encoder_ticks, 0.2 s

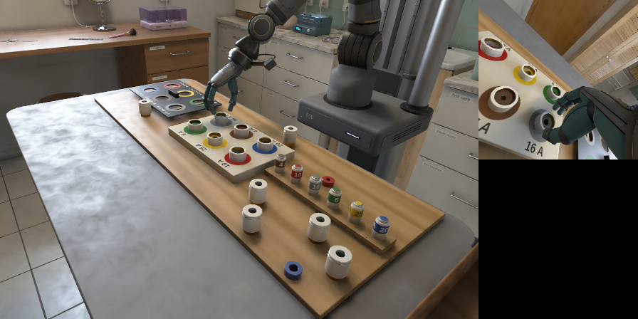R joints -12 9 -29 126 34 10 -33, 470 -100 72, 0 0 -100, 97 -24 0, 34, tips 12 16 105, 20 63 105, 6 63 105. Torso joints 499. Base. Camera 948 553 408, -55 -66 -52, -78 62 4
1913,2155,1717,3485,2440,2162,1667,34,12,16,105,20,63,105,6,63,105,499,0,0,2048

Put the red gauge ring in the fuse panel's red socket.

1787,2094,1594,3459,2224,2235,1867,35,12,15,105,20,63,105,6,63,105,499,0,0,2048
